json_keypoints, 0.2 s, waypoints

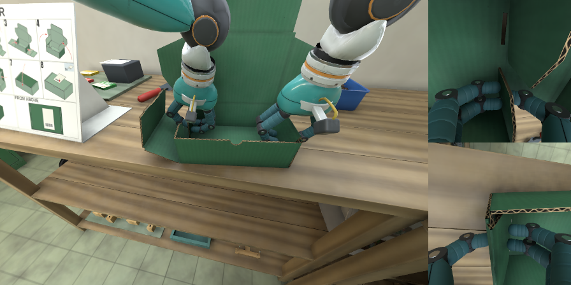R 454 -124 32, 20 5 -98, -5 100 4, 21, tips 0 -20 127, 12 19 129, -12 17 130. L 513 90 16, 26 22 -94, -3 98 22, 0, tips 0 12 129, 12 -7 131, -12 -3 127. Base. Head 4 40. Camera 192 6 239, 76 5 -65, 7 -100 0
{"right": {"points": [429.3, -129.9, 149.1, 454.6, -144.3, 30.9, 452.6, -103.3, 32.6], "thumb": [0.0, -20.0, 127.2], "index": [11.5, 19.4, 129.0], "middle": [-11.5, 17.0, 129.6]}, "left": {"points": [481.6, 63.5, 128.8, 512.5, 99.3, 18.1, 513.1, 79.8, 13.7], "thumb": [0.0, 11.8, 128.9], "index": [11.5, -6.6, 130.6], "middle": [-11.5, -3.4, 127.3]}, "base": [0.0, 0.0, 0.000], "head": [0.072, 0.705]}

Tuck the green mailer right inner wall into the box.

{"right": {"points": [430.1, -129.4, 150.7, 455.0, -134.3, 32.8, 453.9, -110.4, 34.0], "thumb": [0.0, -15.5, 126.3], "index": [11.5, 15.1, 128.3], "middle": [-11.5, 10.2, 127.8]}, "left": {"points": [482.6, 63.9, 128.6, 513.6, 100.1, 18.0, 514.2, 80.0, 13.5], "thumb": [0.0, -5.5, 118.7], "index": [11.5, 6.1, 123.0], "middle": [-11.5, 8.0, 120.3]}, "base": [0.2, -0.1, 0.000], "head": [0.071, 0.703]}
